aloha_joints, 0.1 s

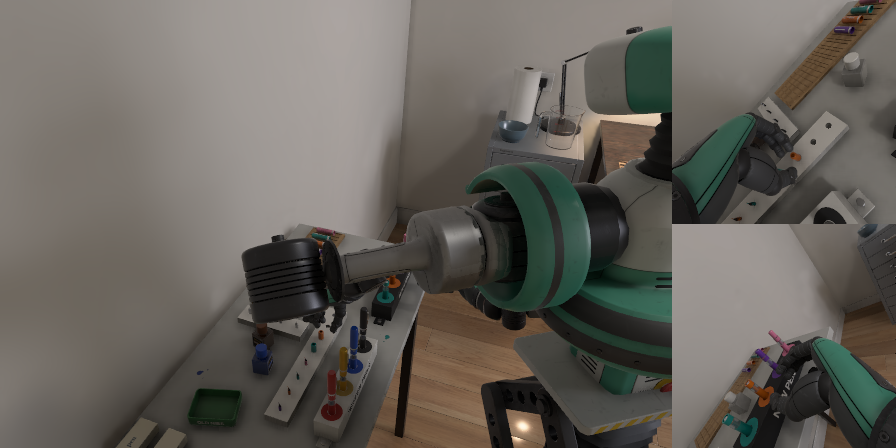R joints 23 18 -76 92 116 45 -3, 424 140 74, 45 87 -21, 89 -46 1, 26, tips 15 26 124, 23 67 125, 7 68 125, -10 40 66, -21 39 59. L joints 79 95 -116 131 20 -63 105, 332 398 67, -1 -1 -100, -76 -65 1, 20, tips 15 -29 124, 24 -64 125, 6 -65 125, -10 -40 66, -21 -39 59. Torso joints 294. Base. Camera -469 573 840, 82 -20 -54, -24 -97 0
[1.378, 1.665, -2.020, 2.294, 0.342, -1.091, 1.831, 0.21, 0.015, -0.029, 0.124, 0.024, -0.064, 0.125, 0.006, -0.065, 0.125, -0.010, -0.040, 0.066, -0.021, -0.039, 0.059, 0.394, 0.306, -1.318, 1.597, 2.018, 0.787, -0.050, 0.27, 0.015, 0.026, 0.124, 0.023, 0.067, 0.125, 0.007, 0.068, 0.125, -0.010, 0.040, 0.066, -0.021, 0.039, 0.059, 0.294, 0.000, 0.000, 0.000]

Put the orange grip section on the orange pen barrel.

[1.371, 1.647, -2.025, 2.267, 0.336, -1.076, 1.842, 0.21, 0.015, -0.029, 0.124, 0.024, -0.064, 0.125, 0.006, -0.065, 0.125, -0.010, -0.041, 0.066, -0.021, -0.039, 0.059, 0.403, 0.275, -1.316, 1.565, 2.021, 0.782, -0.052, 0.27, 0.015, 0.026, 0.125, 0.023, 0.068, 0.125, 0.007, 0.067, 0.125, -0.010, 0.040, 0.065, -0.022, 0.039, 0.059, 0.294, 0.000, 0.000, 0.000]
